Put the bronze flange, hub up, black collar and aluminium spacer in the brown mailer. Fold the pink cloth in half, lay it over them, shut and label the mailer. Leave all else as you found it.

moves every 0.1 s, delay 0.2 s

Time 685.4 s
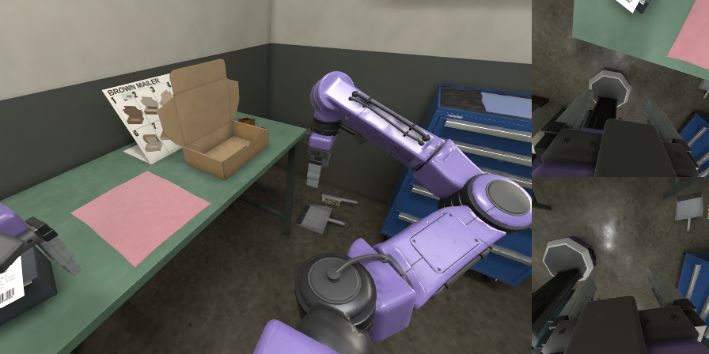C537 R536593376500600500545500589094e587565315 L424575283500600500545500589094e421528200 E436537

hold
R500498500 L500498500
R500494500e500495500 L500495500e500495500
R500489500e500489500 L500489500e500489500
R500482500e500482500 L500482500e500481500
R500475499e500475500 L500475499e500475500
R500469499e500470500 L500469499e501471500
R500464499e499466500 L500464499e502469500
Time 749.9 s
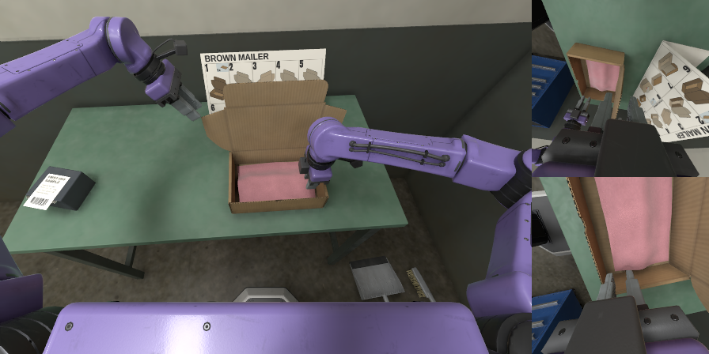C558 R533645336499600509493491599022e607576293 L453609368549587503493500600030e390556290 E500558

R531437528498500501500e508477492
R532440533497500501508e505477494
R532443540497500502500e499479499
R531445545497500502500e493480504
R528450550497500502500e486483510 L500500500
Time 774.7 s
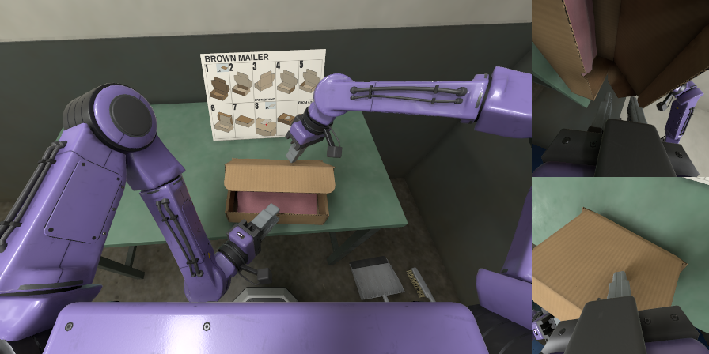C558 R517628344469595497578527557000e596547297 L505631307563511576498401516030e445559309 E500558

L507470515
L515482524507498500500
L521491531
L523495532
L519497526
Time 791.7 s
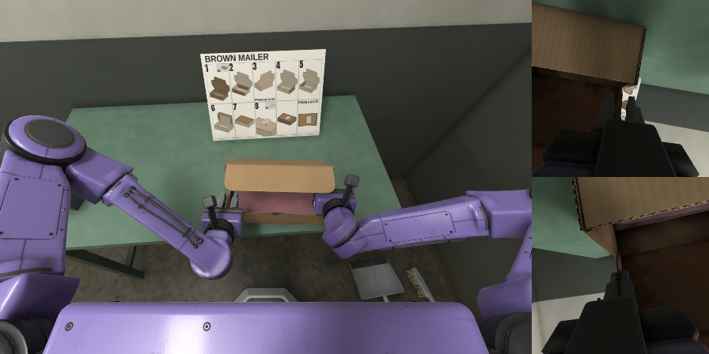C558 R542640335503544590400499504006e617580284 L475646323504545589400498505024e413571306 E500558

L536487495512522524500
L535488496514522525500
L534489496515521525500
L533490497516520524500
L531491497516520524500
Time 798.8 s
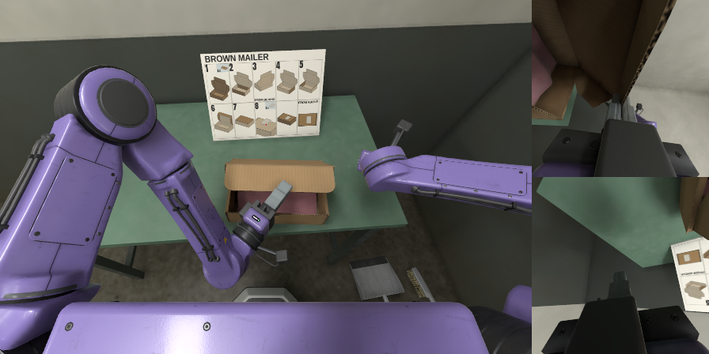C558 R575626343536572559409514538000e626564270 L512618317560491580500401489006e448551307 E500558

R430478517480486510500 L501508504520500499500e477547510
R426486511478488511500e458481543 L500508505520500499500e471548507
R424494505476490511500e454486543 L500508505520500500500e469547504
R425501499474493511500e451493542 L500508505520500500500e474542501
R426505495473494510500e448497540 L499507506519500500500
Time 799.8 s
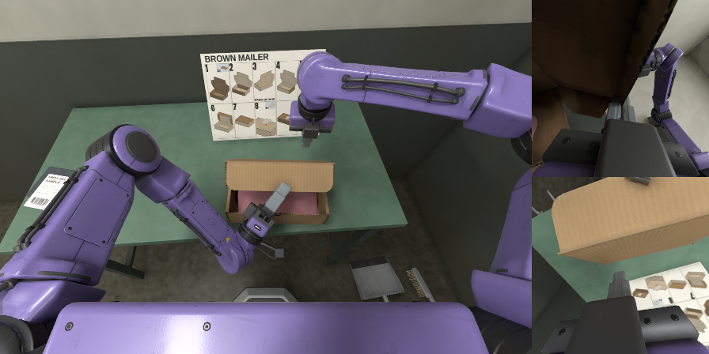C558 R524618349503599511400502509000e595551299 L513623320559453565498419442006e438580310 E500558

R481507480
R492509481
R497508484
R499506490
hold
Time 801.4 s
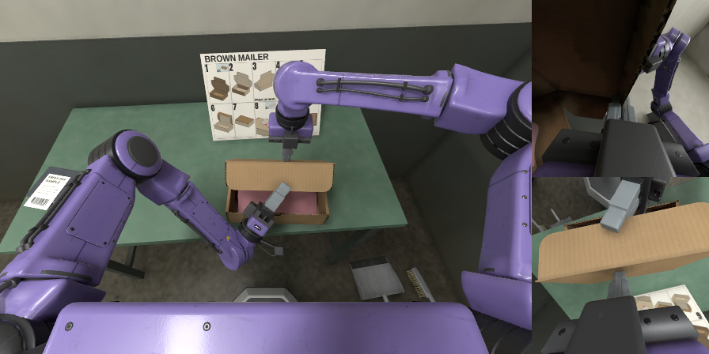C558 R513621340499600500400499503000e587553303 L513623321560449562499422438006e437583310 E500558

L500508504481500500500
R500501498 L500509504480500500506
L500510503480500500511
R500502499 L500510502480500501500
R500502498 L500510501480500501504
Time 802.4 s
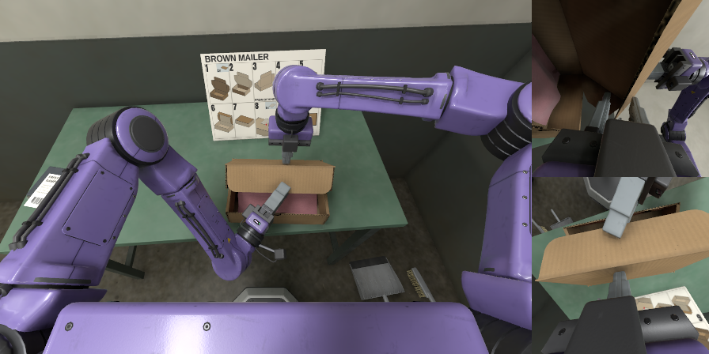C558 R513622339499600500400499503000e588553303 L512629322560482578499402479036e445570310 E500558

hold
hold
hold
L500501501
L500501501499500500500
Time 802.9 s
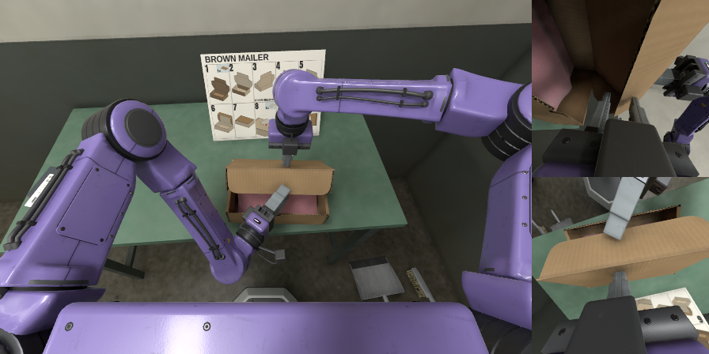C558 R513623338499600500400499503000e588553303 L513632321560495580500400494036e446566310 E500558

L500501501498500500500
R500502498 L500504499493500500500
R500504496 L500508496487500500506
R500506494 L500511493481500501500
R500507493 L500513491478500501500
R500508492 L500514490477500501500
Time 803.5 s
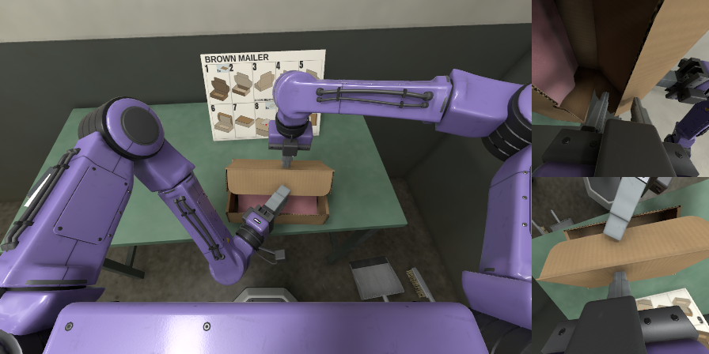C558 R513624337499600500400499503000e588553303 L513633320560500580500400501042e445565310 E500558

R500509492 L500515490477500501505
R500510491e503506500 L500516490477500501500
R500511491 L500516490477500501500
R500512491 L500517490477500501500
R499512491 L500518489477500500500
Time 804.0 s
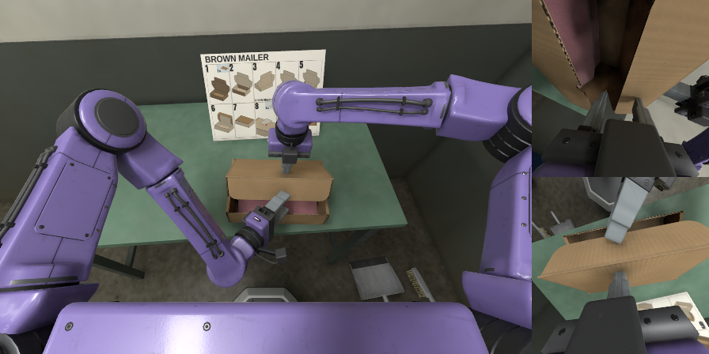C558 R513627334499600500400499503000e589554303 L513638316560523577501404528047e439562310 E500558

R499515490 L500520489477500500500
R499516489 L500522490479500500505
R500513491 L500518493484500501500
R500508495 L500512497490500501497
hold
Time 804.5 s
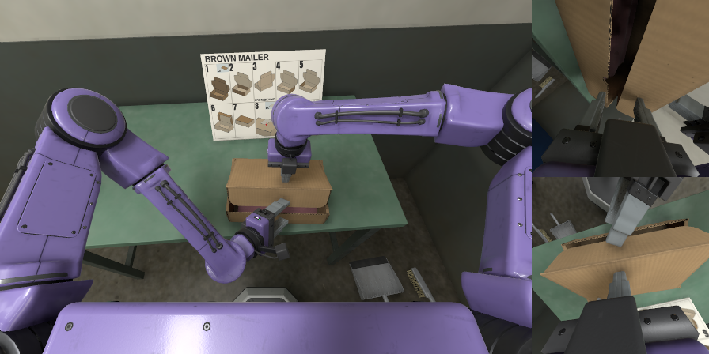C558 R513631330500600500400500503000e590556303 L512644312560542568501414551052e432562310 E500558

hold
hold
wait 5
R501500501
hold
hold
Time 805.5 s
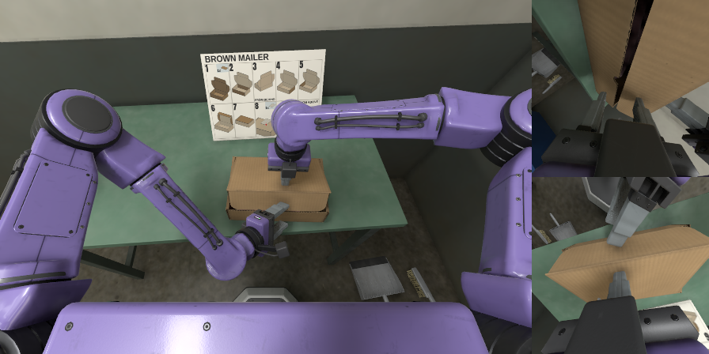C558 R513633329499600500400499503000e590556303 L512647311560548565502419558050e430562310 E500558

R500500501
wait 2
R500505498
R500510496
R500510496 L500501502
R500507497 L500501504
L500501507
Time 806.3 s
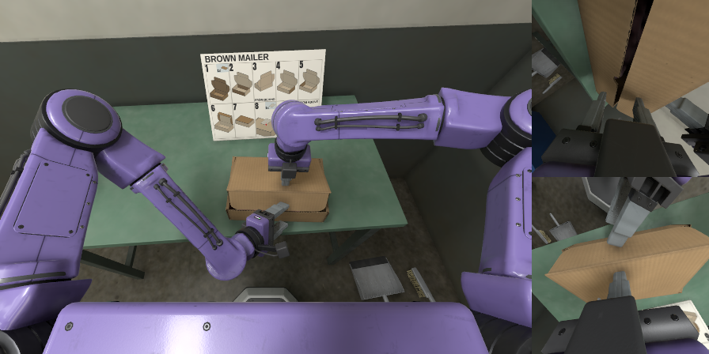C558 R513634328499600500400499503000e590557303 L512647311560548565502419558049e430562310 E500558

R500504499 L500501510
L500500510
hold
hold
hold
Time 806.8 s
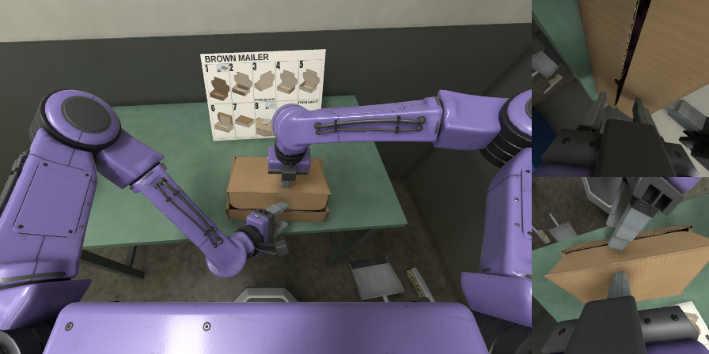C558 R513635328499600500400499503000e590557303 L512648312560549564502419559049e429563310 E500558

hold
R500508497 L500504503
R500512495 L500509502
R500516493e499510502 L500513501
R500517493e500512502 L500515500
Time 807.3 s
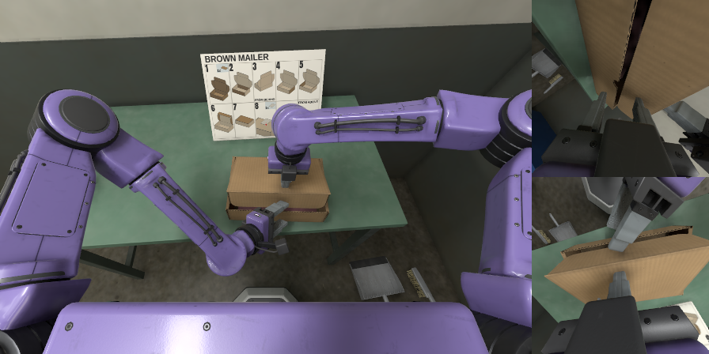C558 R513635328499600500400499503000e590557303 L512648312560549564503420559049e429563310 E500558

R500518493 L500515500
R500517494 L500515499
R500514495 L500511499
L500506499
L500501494
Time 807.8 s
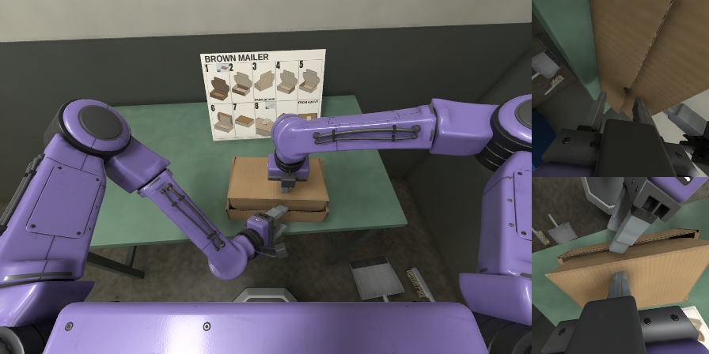C558 R513640326499600500400499503000e590560303 L512654311560549564502419559049e431568310 E500558

L500498487
L500497480
L500497477
L500498481
hold
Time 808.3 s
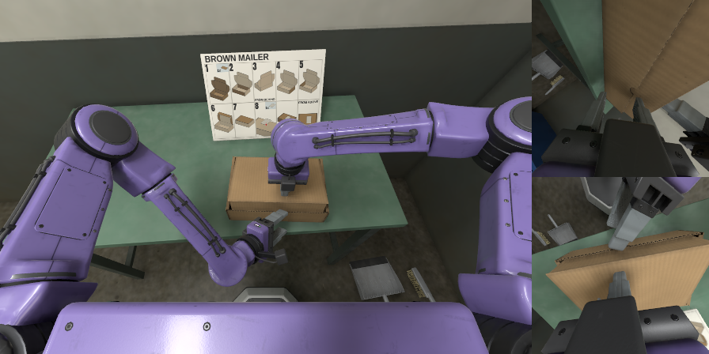C558 R513642325499600500400499503000e590561303 L512655308559548564502419559049e433570310 E500558

hold
hold
hold
R500510500 L499496496
R501519501 L497493492
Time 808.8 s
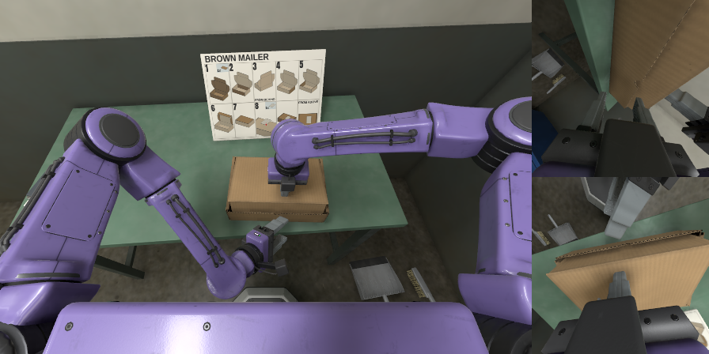C558 R513642325499600500400499503000e590561303 L512655303559548564502419559049e435571310 E500558

R501526501 L495490489
R501527502 L494489488
R501525501 L494489488
R501522501 L494489488
R500516500 L496492491
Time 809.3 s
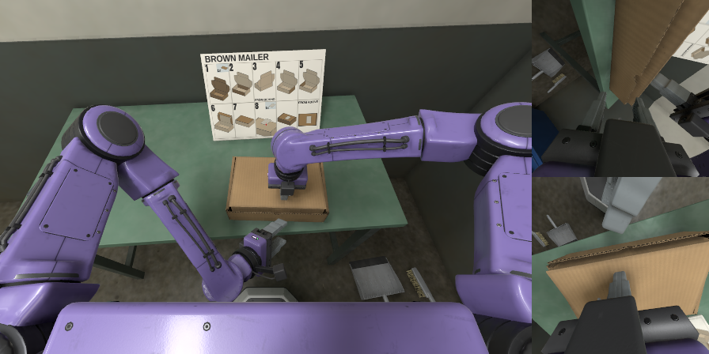C558 R513649325499600499400499503000e589564304 L511652300559548564502419559049e435570311 E500558

hold
hold
R500504500
hold
hold
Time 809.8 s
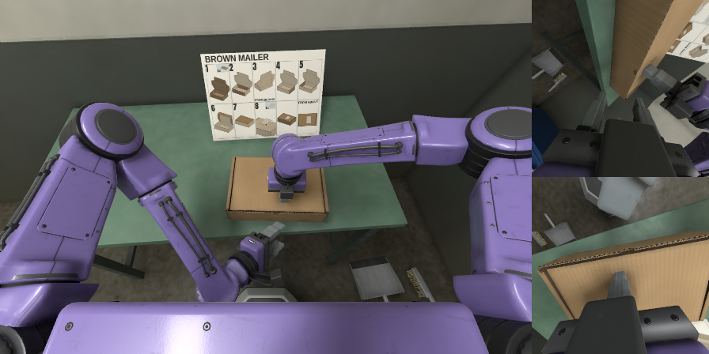C558 R513653325499600500400499503000e588566305 L509649297559548564502419559049e435569311 E500558

R500494500e502499499 L484504502500499500500
R500484500499499500500e504495498 L467508504501498501500
R500475500 L448511507502498501500
R503468500 L436511507503497502500
R519468499 L428511506503497502500
R538469499e537484479 L425510505503496502500
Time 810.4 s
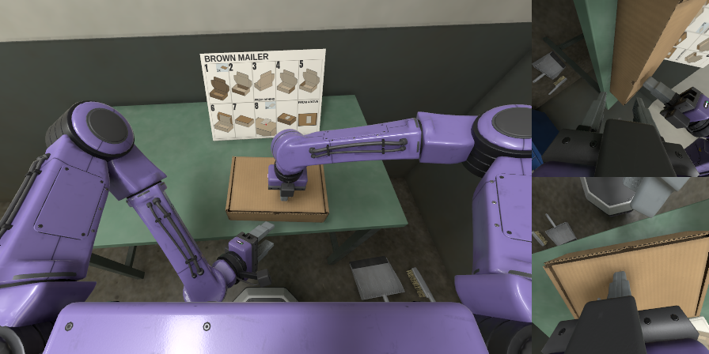C558 R513649325499600500400499502000e589565304 L500651298558548566502418558049e431568310 E500558

R555472499e549488470 L424508505
R564475499e554492463 L425506504502496502500e466486489
R567476499e554495458 L424503503503496502500e468485488
R568477499500500499540e552497454 L423502501503496502500
R568476499500500499540e547501452 L422500500503496502500
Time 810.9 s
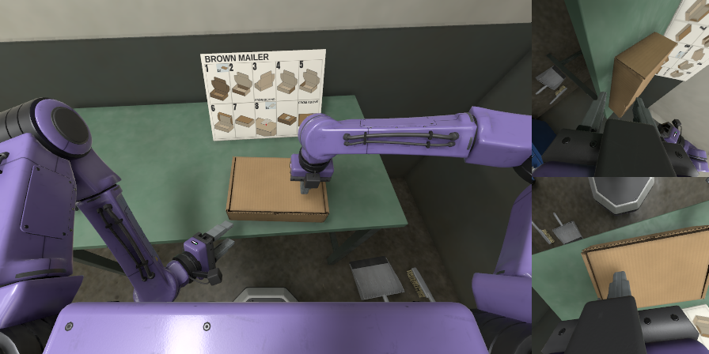C558 R529638325499600500400499502000e602560297 L472655300555547569501417555049e417563307 E500558

R568477499499500499540 L422499500503496503500
R567477499499500499533 L423498500503496503500
R566478500 L423497500503496503500
R560481500 L423496500503496503500
R554483500 L423495500503496502487
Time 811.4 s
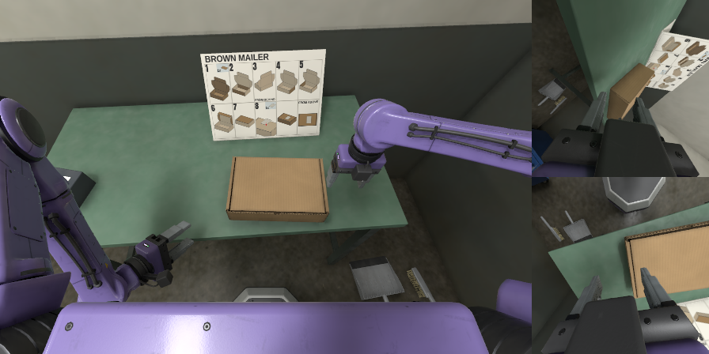C558 R554629325499600500400499502070e620560278 L443655300550546574501415552049e407558302 E500558

R546486500 L422495500503496502500
R538488500 L422494499503496502500
R527493500 L423494499504495503500
L423493499504495503500
L423493499504495503500
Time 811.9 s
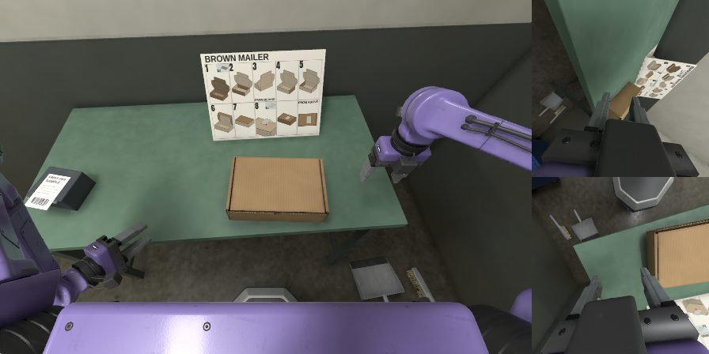C558 R572623325499600500400499502070e628562264 L414653300545544577501413549036e398554296 E500558

L422493500503495503500
L423493500503495503500
L423493501504495504500
L423493502504494504500
L422493503504494504500e482514485
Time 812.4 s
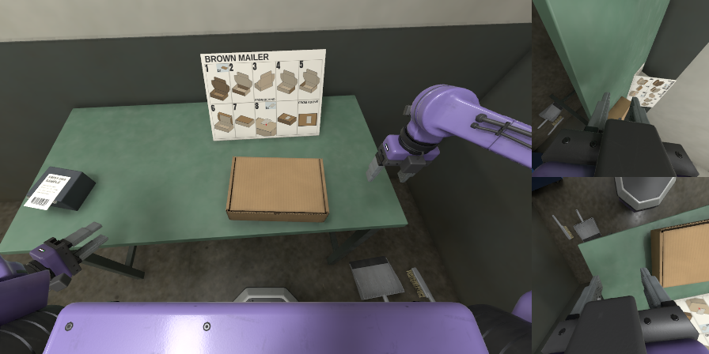C558 R575623325500600500400500502070e629563261 L385650300539542582502411545036e390554290 E500558

L422493504504494504500e483518486
L423494507505493504500e483520485
L424495510505492505500
L426496513505492505500
L432498516505492505500
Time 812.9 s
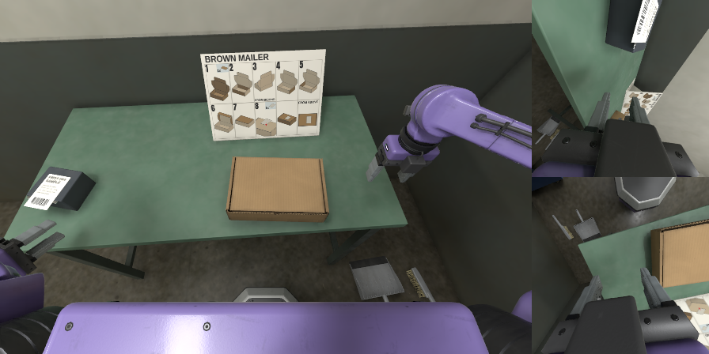C558 R575623325500600500400500502070e629563261 L356648301531539586503409541036e383560284 E500558

L440499519505492505500
L451501521505492505500
L461502521504493505500
L475502516
L486501510502496502500
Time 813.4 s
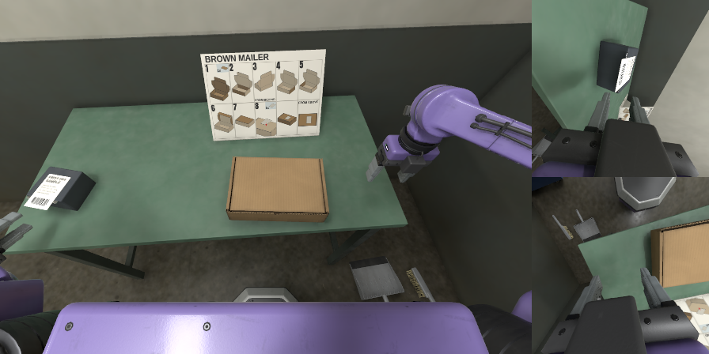C558 R575623325500600500400500502070e630563261 L334647307522536591505407536036e378568279 E500558

hold
hold
L500500501
hold
hold
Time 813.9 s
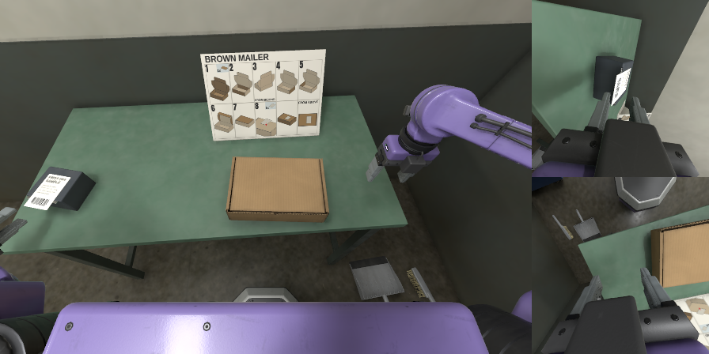C558 R575623325500600500400500502070e629563261 L327648311517534593506406533036e377572278 E500558

hold
L504506512
L507511523500501500500
L509514530
L507512529
L505508520
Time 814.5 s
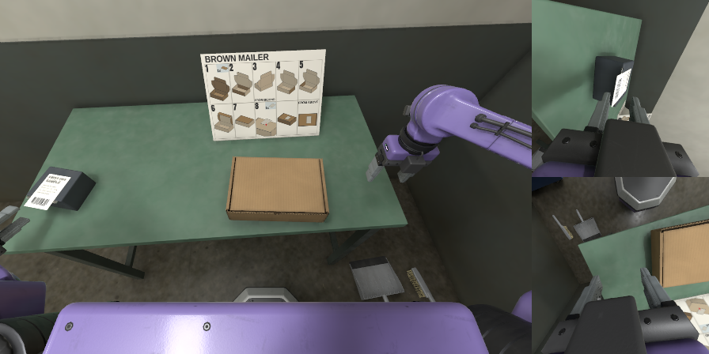C558 R575623325500600500400500502070e629563261 L328649313517534593506406533036e378572279 E500558

hold
hold
L500500501499500501464
hold
hold
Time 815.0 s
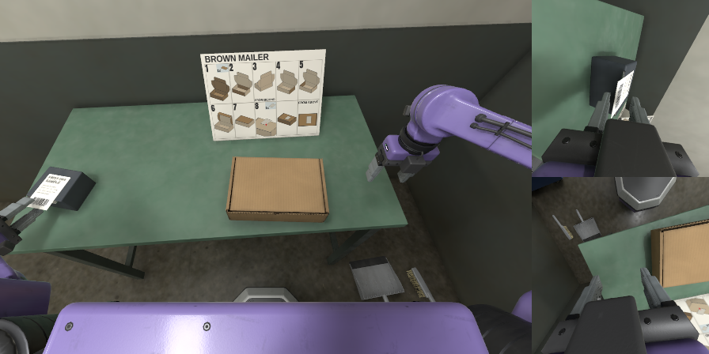C558 R575623325500600500400500502070e629563261 L330652320517534592506406533036e379574281 E500558

L500500500500500500500
hold
hold
hold
L500496500
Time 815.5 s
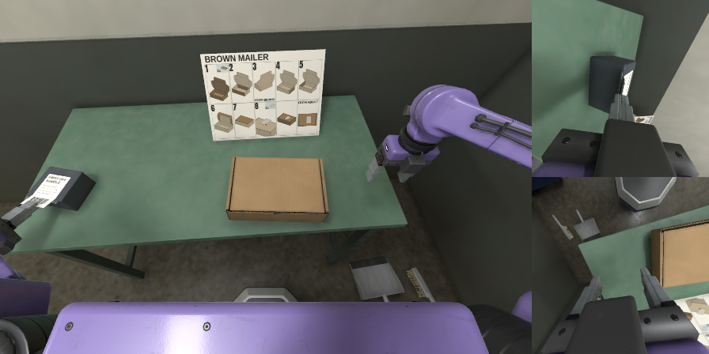C558 R575623325500600500400500502070e629563261 L330652321517534593506406533000e379574281 E500558

L500490501
L500483502
L501478504
L501473505
L502468507
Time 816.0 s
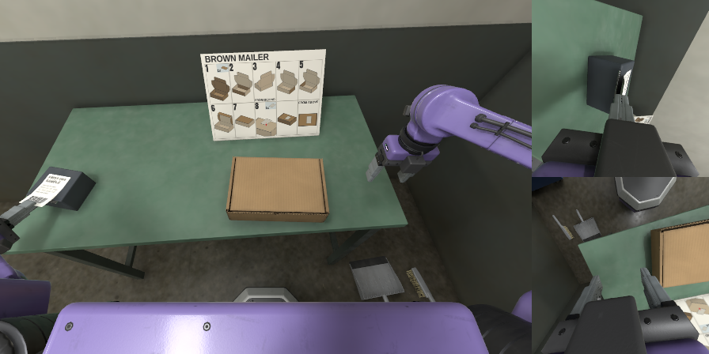C558 R575623325500600500400500502070e630563261 L330650321517534592506406534000e380572282 E500558

L501461507
L501457506
L500465503
hold
L500490501
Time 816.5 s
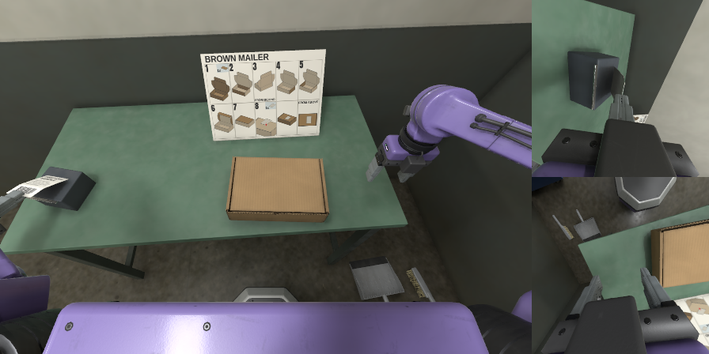C558 R575623325500600500400500502070e629563261 L331637323517535592506406534000e384564285 E500558

hold
hold
hold
L517499503
L534498507500499500500
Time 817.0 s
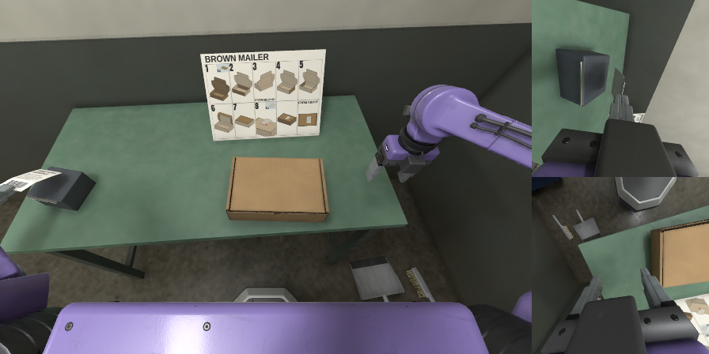C558 R575623325500600500400500502070e629563261 L331632323517534592506406534000e385560287 E500558

L553498512
L564498515
L571499517500499500500
L574500517500499500500
L575501517500499500500
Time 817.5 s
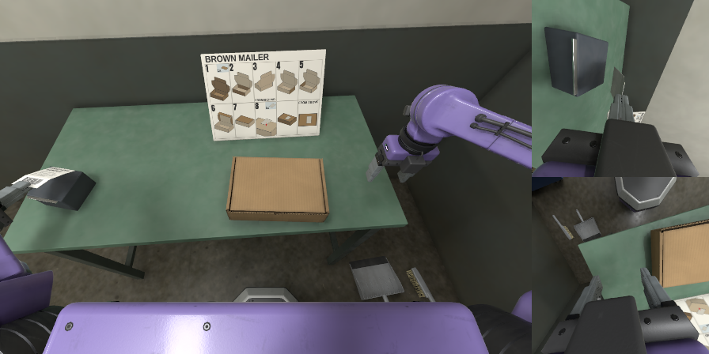C558 R575623325500600500400500502070e629563261 L343631326516534593506406534000e392554292 E500558

L576502516499499500500
L576502516499499500500
L576502516
L576502515500499500500
L575502515500499500500
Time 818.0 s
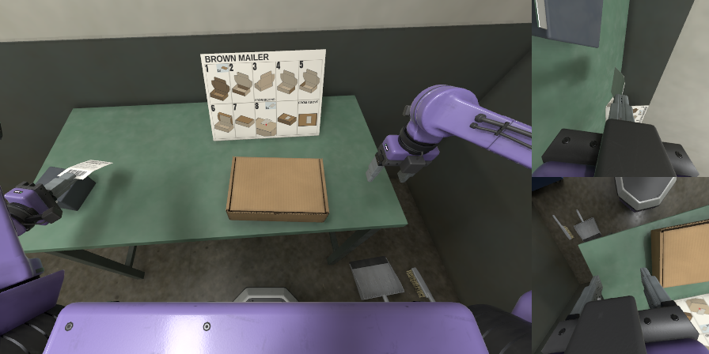C558 R575623325500600500400500502070e629563261 L370632333514534593505406534000e408544299 E500558

L575502514
L575502513500499500500e546485503
L575501512e546486501
L575500511500498500500
L576499510
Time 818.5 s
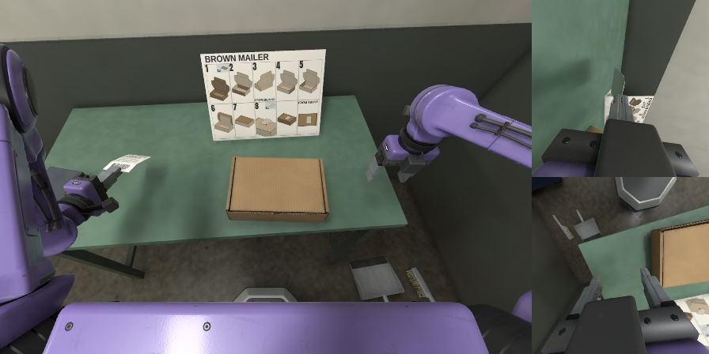C558 R575623325500600500400500502070e629563261 L398632339512534593505406534000e424537301 E500558

L576499508499498499500
L576498506
L575498504499499499500
L576497503500499500500e531489490
L576496501500498500500e530491490
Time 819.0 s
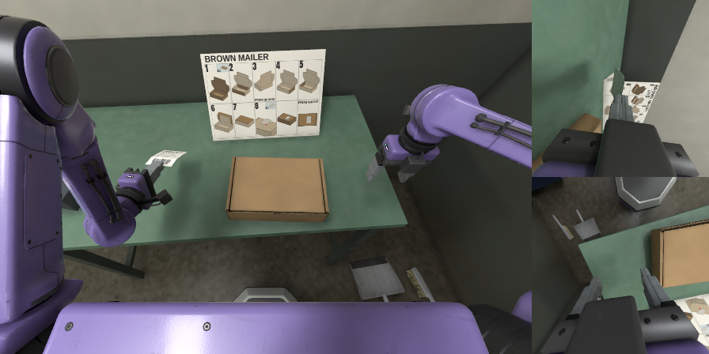C558 R575623325500600500400500502070e629563261 L427632343509534593504406534000e439532299 E500558

L576495499e529493490
L576495497500498500500e523495492
L576495494e512500497
L575496492500498500500e511504500
L575496490e513508502
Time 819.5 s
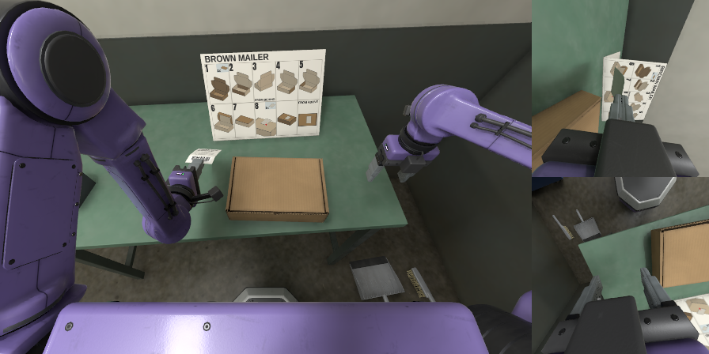C558 R575623325500600500400500502070e629563261 L455631343507534594503406534000e450528295 E500558

L574497487500498500500e514514506
L574499484e514521510
L571501482500498499500e515526512
L565503481e516530513
L557505481500499499500e516532513
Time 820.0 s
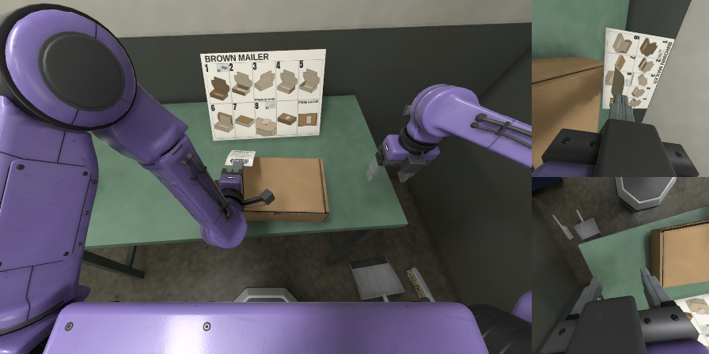C558 R575623325500600500400500502070e629563261 L484629340504534594502406534000e455531296 E500558

L547506482500499500500e515532511
L538507484500499500500e513529509
L525505489e509521506
hold
hold
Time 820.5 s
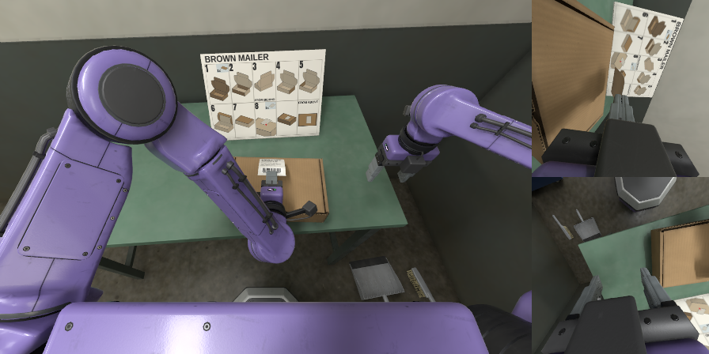C558 R575623325500600500400500502070e629563261 L505631333502534594501406534000e461543301 E500558

hold
hold
hold
L500509500e499510504
L500519500e500522507
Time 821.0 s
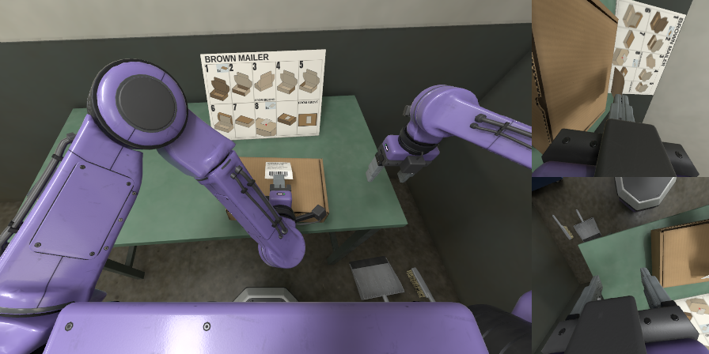C558 R575623325500600500400500502070e629563261 L508632331502534594501406534000e462546302 E500558

L500526498e499531510
L500527496e499533510
L499525493e498532509
L500523492e498530507
L500521492e499529505
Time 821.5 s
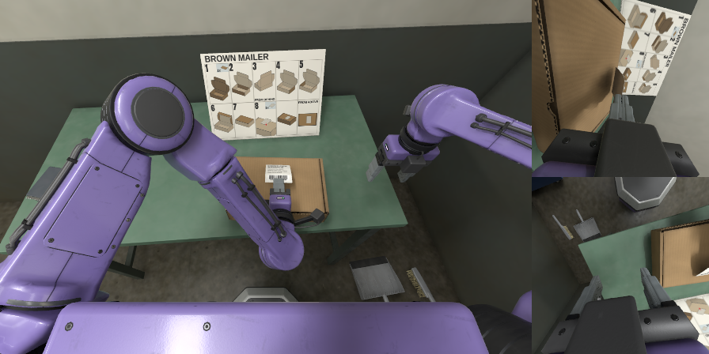C558 R575623325500600500400500502070e629563261 L508638331502534594501406534000e462553304 E500558

L500520492e499525504
L500519493e500522503
L500518494e500522502
L500511496e498515502
L499504497500500500514e496509502
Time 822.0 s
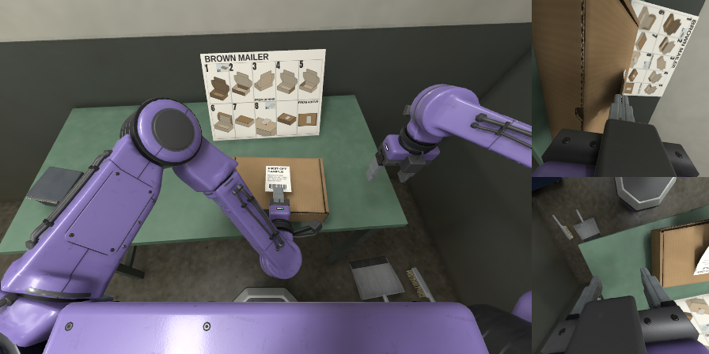C558 R575623325500600500400500502070e629563261 L508646328502534594501406534000e462563306 E500558

L499498499500500500512e494504502
Le497500501
L500499499
hold
hold
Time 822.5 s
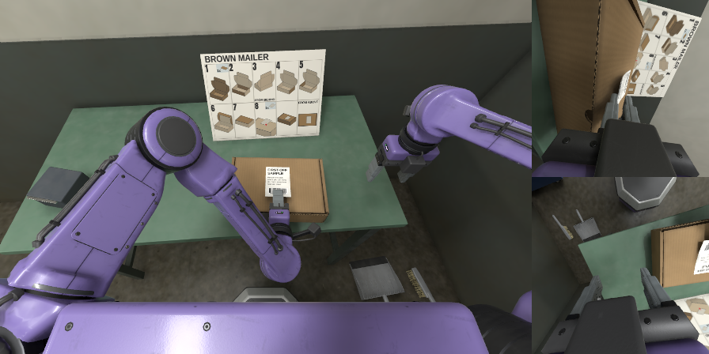C558 R575623325500600500400500502070e629563261 L508648327502534594501406534012e460567307 E500558

hold
L499494486e500502500
L499486474500500500488e503496499
L499470473
L500459485498499500500
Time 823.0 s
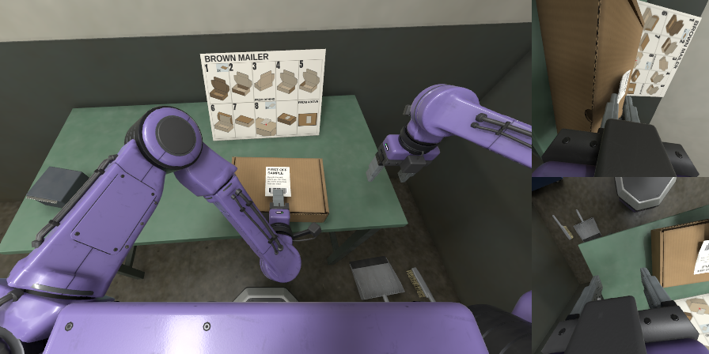C558 R575623325500600500400500502070e629563261 L508648327502534594501406534012e461567307 E500558

L501466509490499500500
L501483531480499500500
L500502549471500500500
L499513560467500500500
L499519563465501500500
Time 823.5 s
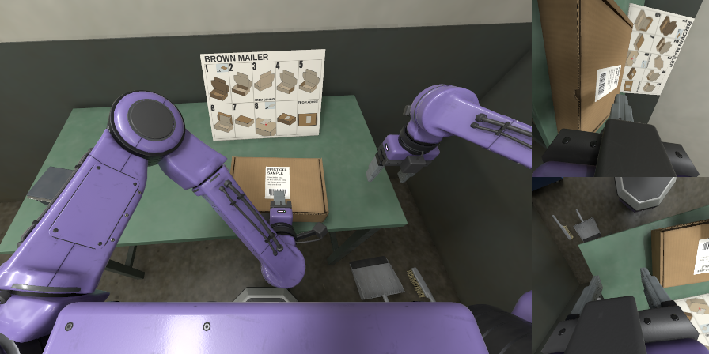C558 R575623325500600500400500502070e629563262 L508637323501541591501409541000e452562309 E500558

L500521562465501499500
L500524551471501499500
L500527538479501499500
L500527523
L500524512
